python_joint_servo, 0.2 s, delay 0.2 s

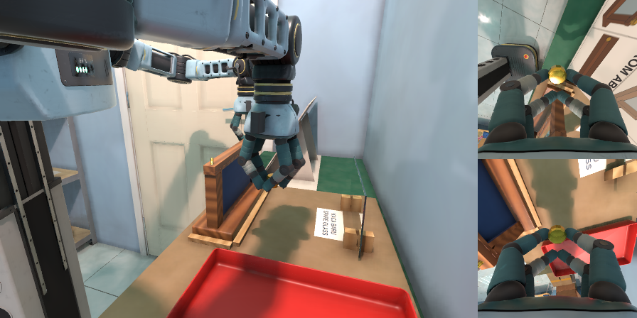R joints 82 42 -87 104 -96 89 -80, 458 -141 163, -1 0 -100, 79 -62 -1, 20, tips 19 -18 131, 19 18 131, -19 7 127, -19 -7 127. L joints 66 62 -71 109 -101 91 48, 451 267 150, 0 -1 -100, 100 4 0, 20, tips 19 18 131, 19 -19 131, -19 -7 127, -19 7 127. Torso joints 755. Base. Camera 387 -546 328, 4 95 -29, 100 -5 -1
right.servo_j([1.427, 0.727, -1.521, 1.815, -1.678, 1.559, -1.388])
right.gripper.move(0.020)
right.move_thumb(0.019, -0.018, 0.131)
right.move_index(0.019, 0.018, 0.131)
right.move_middle(-0.019, 0.007, 0.127)
right.move_ring(-0.019, -0.007, 0.127)
left.servo_j([1.150, 1.073, -1.235, 1.899, -1.765, 1.594, 0.832])
left.gripper.move(0.020)
left.move_thumb(0.019, 0.018, 0.131)
left.move_index(0.019, -0.019, 0.131)
left.move_middle(-0.019, -0.007, 0.127)
left.move_ring(-0.019, 0.007, 0.127)
torso.move(0.755)
base.move(0.000, 0.000, 0.000)

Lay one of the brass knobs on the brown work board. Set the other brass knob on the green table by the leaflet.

right.servo_j([1.242, 0.674, -1.617, 1.721, -1.870, 1.364, -0.967])
right.gripper.move(0.005)
right.move_thumb(0.019, -0.009, 0.128)
right.move_index(0.020, 0.003, 0.126)
right.move_middle(-0.019, 0.006, 0.127)
right.move_ring(-0.019, -0.005, 0.126)
left.servo_j([0.982, 1.030, -1.357, 1.795, -1.929, 1.347, 0.426])
left.gripper.move(0.005)
left.move_thumb(0.019, 0.008, 0.128)
left.move_index(0.019, -0.003, 0.125)
left.move_middle(-0.019, -0.005, 0.126)
left.move_ring(-0.019, 0.004, 0.126)
torso.move(0.756)
